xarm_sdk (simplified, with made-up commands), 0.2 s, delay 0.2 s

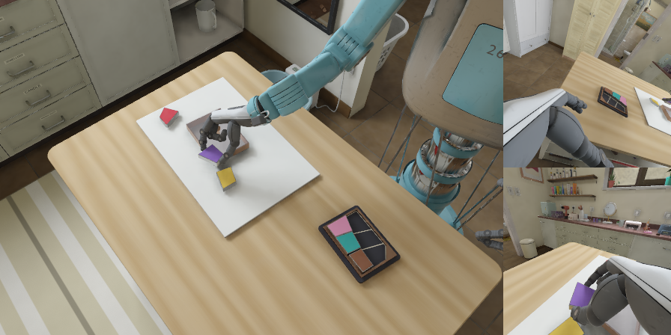R 410 -512 896, 59 -12 -80, -19 -98 0, 26, tips 15 18 124, 15 75 125, 7 44 65. L 308 70 939, -21 -85 -49, -93 2 36, 96, tips 15 12 123, 21 -106 124, 4 -106 125. Base. Camera 879 -169 1667, -50 -26 -82, -46 89 0
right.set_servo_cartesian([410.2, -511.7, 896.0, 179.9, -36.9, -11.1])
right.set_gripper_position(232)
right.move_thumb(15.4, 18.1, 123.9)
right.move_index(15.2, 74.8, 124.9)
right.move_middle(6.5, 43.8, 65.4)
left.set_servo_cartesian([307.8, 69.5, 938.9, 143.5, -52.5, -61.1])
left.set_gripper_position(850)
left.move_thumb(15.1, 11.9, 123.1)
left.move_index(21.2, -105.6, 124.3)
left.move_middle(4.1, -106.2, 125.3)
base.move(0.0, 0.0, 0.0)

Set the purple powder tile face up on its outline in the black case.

right.set_servo_cartesian([408.8, -473.4, 897.7, 179.9, -36.9, 6.9])
right.set_gripper_position(99)
right.move_thumb(16.0, 24.4, 123.1)
right.move_index(15.8, 69.5, 124.5)
right.move_middle(6.5, 43.8, 65.3)
left.set_servo_cartesian([307.8, 69.6, 939.0, 143.6, -52.5, -61.1])
base.move(0.0, -0.1, 0.0)
